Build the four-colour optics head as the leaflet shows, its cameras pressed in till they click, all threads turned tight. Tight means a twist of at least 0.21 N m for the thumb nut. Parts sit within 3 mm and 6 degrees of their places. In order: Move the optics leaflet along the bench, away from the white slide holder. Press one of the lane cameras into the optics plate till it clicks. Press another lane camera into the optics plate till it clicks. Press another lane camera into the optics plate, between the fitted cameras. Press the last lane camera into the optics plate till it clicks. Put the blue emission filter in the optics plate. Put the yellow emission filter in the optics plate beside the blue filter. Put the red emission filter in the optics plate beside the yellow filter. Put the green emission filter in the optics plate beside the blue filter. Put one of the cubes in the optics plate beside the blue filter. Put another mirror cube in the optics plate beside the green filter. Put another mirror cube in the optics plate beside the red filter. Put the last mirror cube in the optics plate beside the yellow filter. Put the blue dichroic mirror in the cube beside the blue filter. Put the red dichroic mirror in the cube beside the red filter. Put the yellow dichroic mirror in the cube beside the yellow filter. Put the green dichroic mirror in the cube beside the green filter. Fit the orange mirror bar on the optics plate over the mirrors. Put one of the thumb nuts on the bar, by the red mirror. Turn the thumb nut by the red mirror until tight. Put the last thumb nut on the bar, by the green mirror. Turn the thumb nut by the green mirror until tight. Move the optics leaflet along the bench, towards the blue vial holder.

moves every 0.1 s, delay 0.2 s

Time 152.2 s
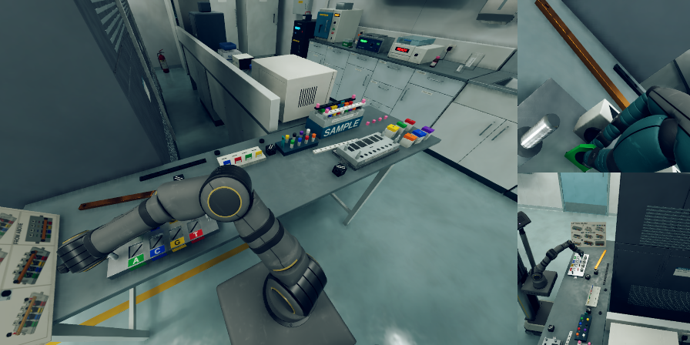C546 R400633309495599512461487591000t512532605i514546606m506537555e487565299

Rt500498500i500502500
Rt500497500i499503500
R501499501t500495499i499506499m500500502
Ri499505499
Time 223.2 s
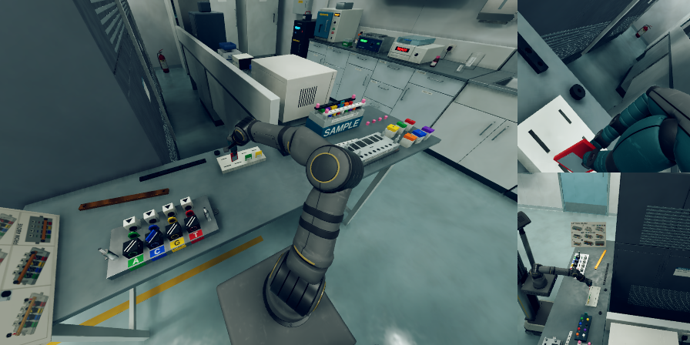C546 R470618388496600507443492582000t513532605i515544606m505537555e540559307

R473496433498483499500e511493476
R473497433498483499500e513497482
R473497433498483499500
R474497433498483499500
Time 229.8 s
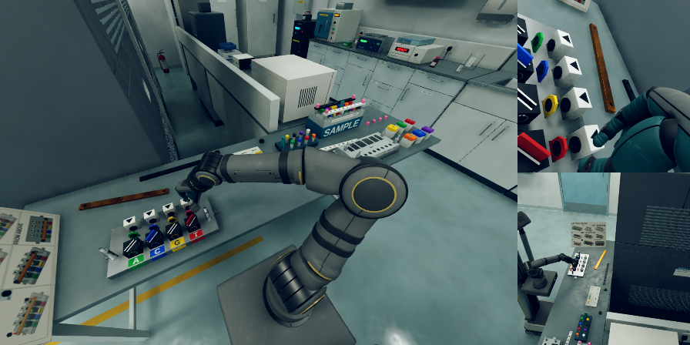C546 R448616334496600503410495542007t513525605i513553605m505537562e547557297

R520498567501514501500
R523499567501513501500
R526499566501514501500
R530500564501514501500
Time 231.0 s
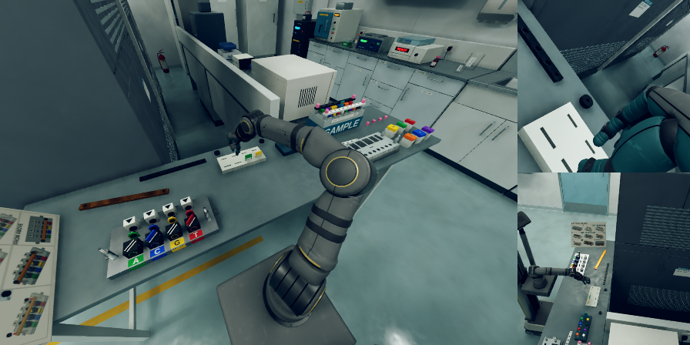C546 R479615395495600506439493579008t513525605i513554605m505537562e546564310

R547513546501514500500e506518517
R539518538501512500500
R528522527501509500500
R516520515501506500500
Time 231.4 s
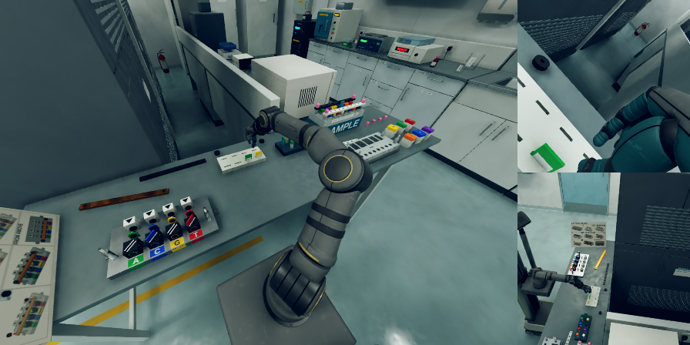C546 R495618410496600507452492587008t513525605i513554605m505537562e548569316

hold
R502505502
hold
hold
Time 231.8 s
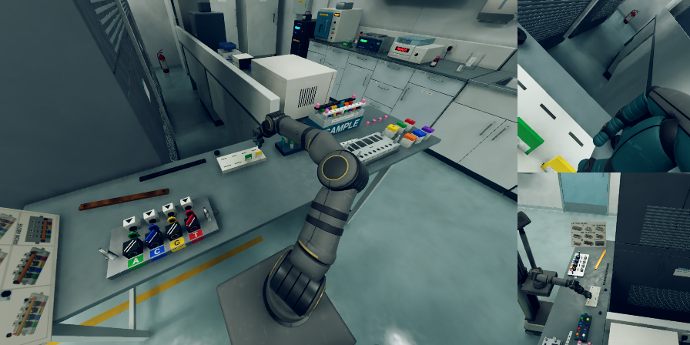C546 R499623414496600508456491590008t513525605i513554605m505537562e548571318

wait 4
R501507500
R502515500
R502521500500499500500
R501523500t500504499i500498500
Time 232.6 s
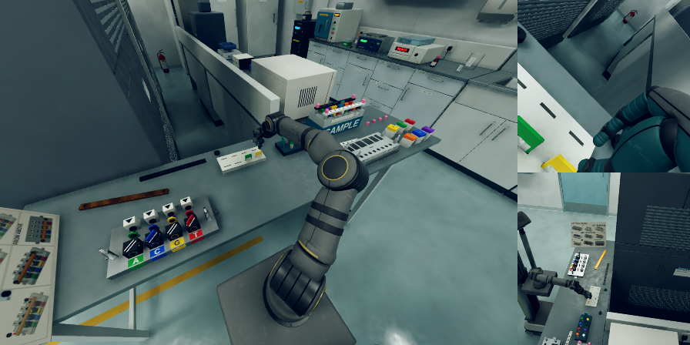C546 R499625414496600508456491590008t513525605i513554605m505537562e549571318

R500521500t500506499i500496500
R499518500t500506500
R500512500i500496500
R500506500t500503500i501496500
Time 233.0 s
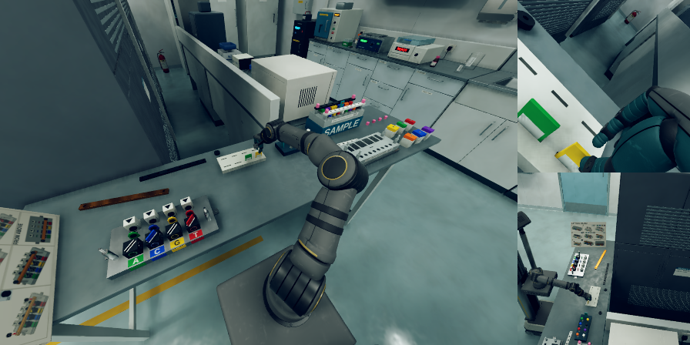C546 R499633414496600508455491589001t513530604i513550605m505537562e549573319

R500502500t500504500i501496500
Rt500505500i501496500
Ri500496500
Rt500501499i500498499
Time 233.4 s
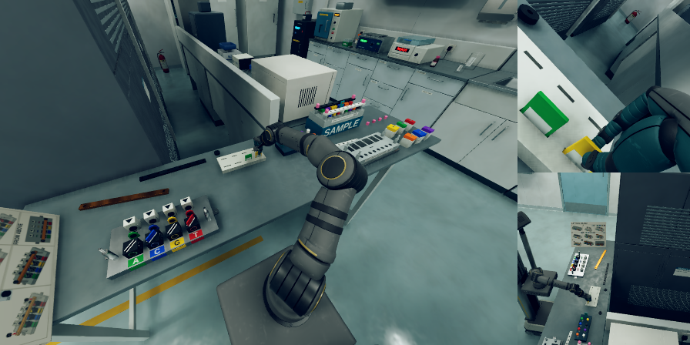C546 R499634414496600508456491589000t513533605i514547606m505537562e549573319

Rt500505498i500494498m500500499
Rt500506497i501493497m500500497
R500494500t500508498
R500484500t501507498m500500497
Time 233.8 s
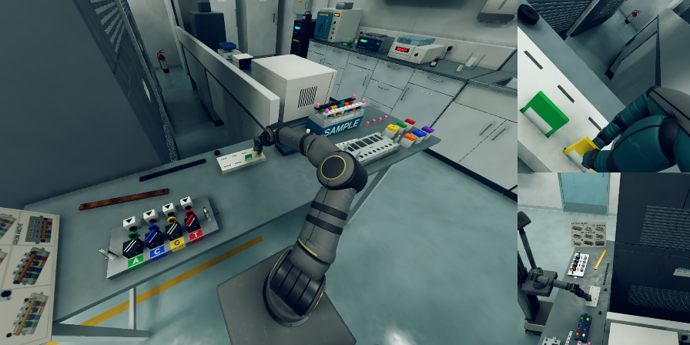C546 R499634414496600508456491589000t513533604i514546605m505537560e549573319

R498472497500499500500m500500497
R494464492500497500500
R486463480500494500500m500500497
R476468465500491500500e504483478
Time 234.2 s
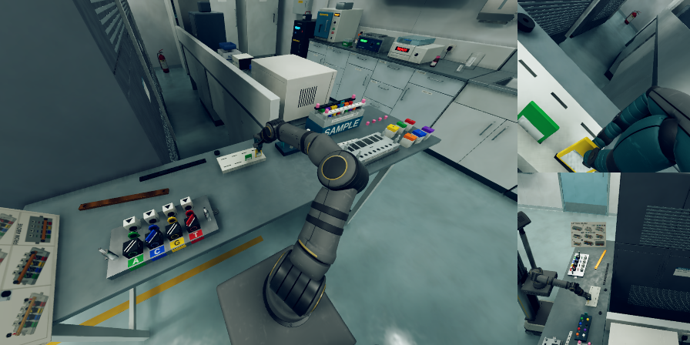C546 R498625412496600508454491588000t513534604i514546605m505537557e549571317

R468477453500489500500
R463484446500488500500
R460490443500488500500m500500498
R459495442500488500500
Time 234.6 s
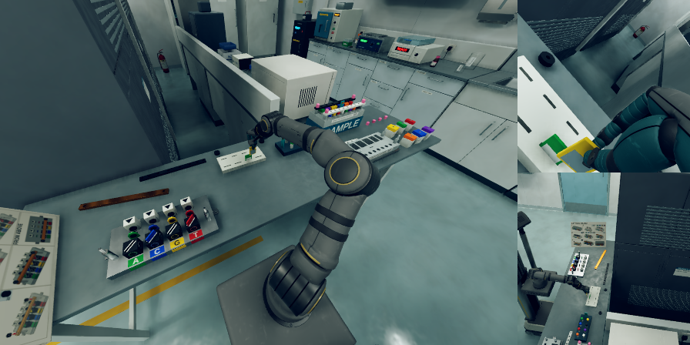C546 R490618399495600508445490583000t513534604i514546605m505537556e550565309

R459498441499488500500
R460499441499488500500e500489478
R460499441499487501500e501492481
R460499441499487501500e501493483
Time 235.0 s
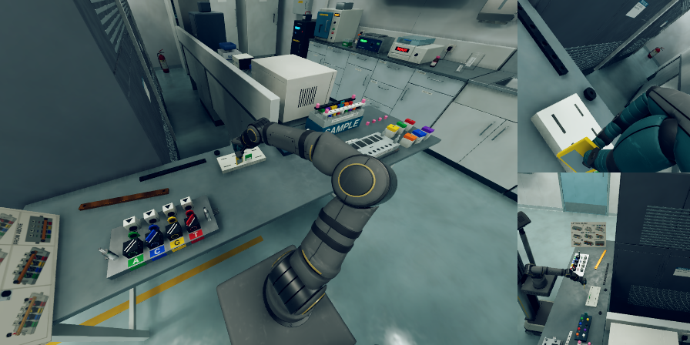C546 R477616380494600508435490575000t513534604i514546605m506537554e549558300

R459499441499487501500e498493485
R459498442499488500500e497494487
R459499442500488500500
R460499442500488500500
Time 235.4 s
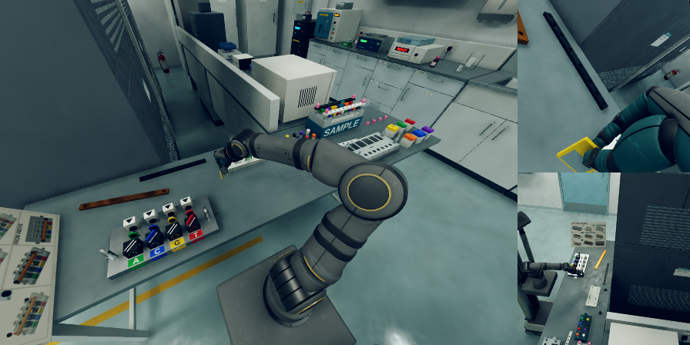C546 R464616360493600507424490565000t513534604i514546605m506537554e548556294

R460499442499488501500
R460498442499488501500
R460499442499488501500
R460500442499488501500
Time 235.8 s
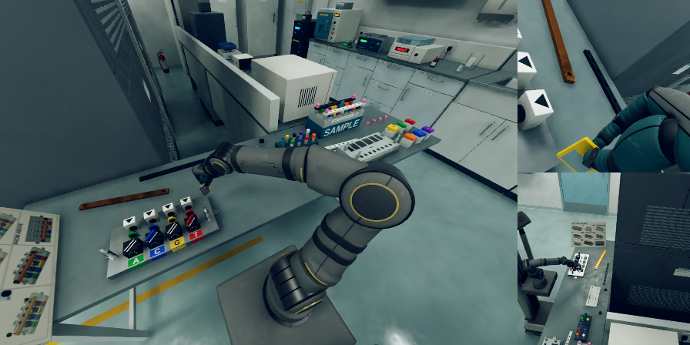C546 R449615338491599505416490553000t513534604i514546605m506537554e546554291

R461502443499488500500
R463504446500488500500
R469508455500490500500
R478512468500493501500
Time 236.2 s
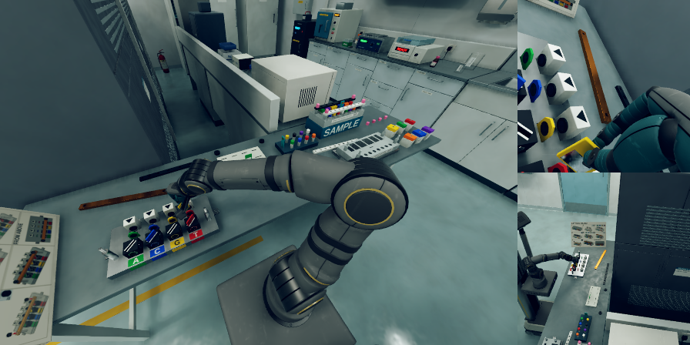C546 R436616319491600504409490541000t513534604i514546605m506537554e539552290

R488513482499496501500
R495509492
hold
hold
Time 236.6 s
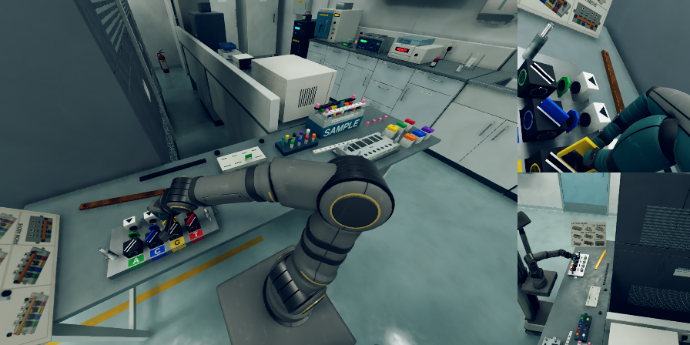C546 R432620312490599503407490536000t513534604i514546605m506537554e534550288

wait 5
R501499502
hold
hold
R500500501
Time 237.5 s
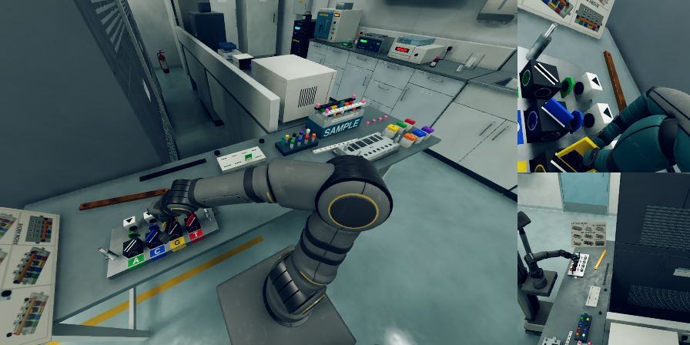C546 R432620313490599503407490536000t513534604i514546605m506537554e534550289

hold
hold
R499500500500499498500
R499501500501499496500
R499502500
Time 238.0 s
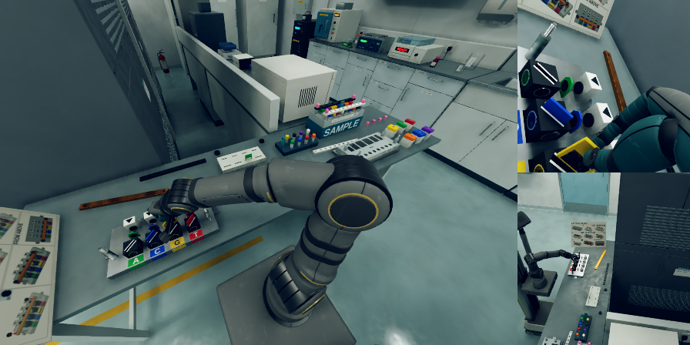C546 R432620313491600503407491536000t513534604i514546605m506537554e534550289

R499503500500500498500
R500503501
R500504501
R501504501
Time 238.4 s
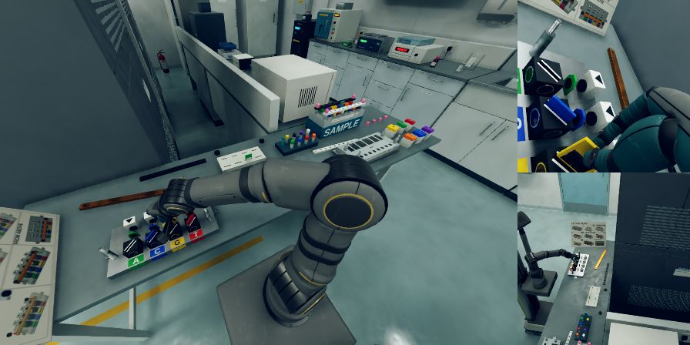C546 R431621312494600504407493536000t513534604i514546605m506537554e532550288

R501504501
R500505501
R500506501
R500506500
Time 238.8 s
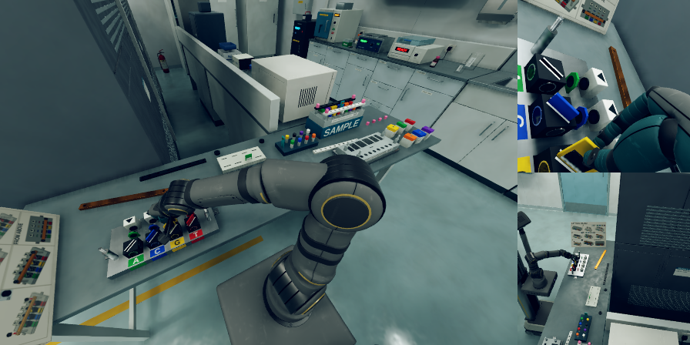C546 R432622313494600503407493536000t513534604i514546605m506537554e532550288

R501506501
R501506501
R501506501
R500506501
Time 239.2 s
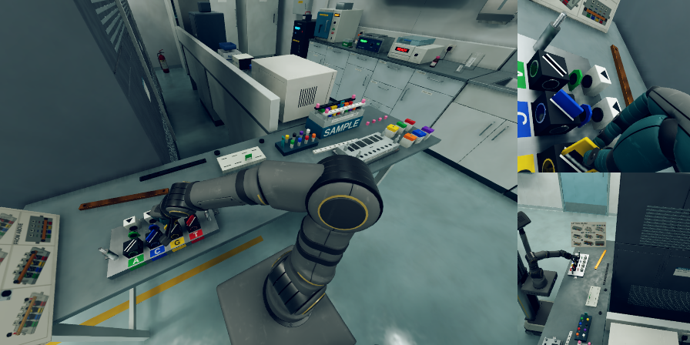C546 R432625313494600503407493536000t513534604i514546605m506537554e530550288

R500506500
R500506500
R500507501
R501507501
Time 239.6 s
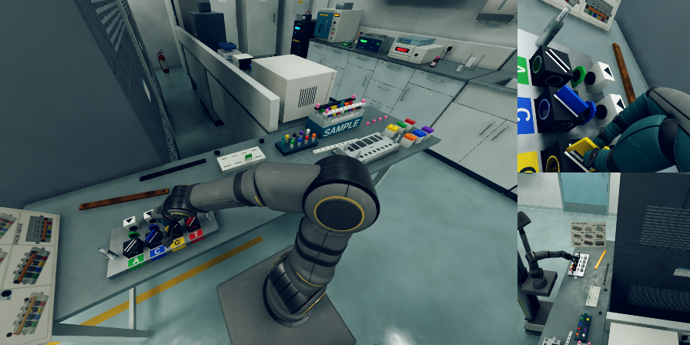C546 R431627312494600503407493536000t513534604i514546605m506537554e529549287

R501506501
hold
R500502501
R500501501
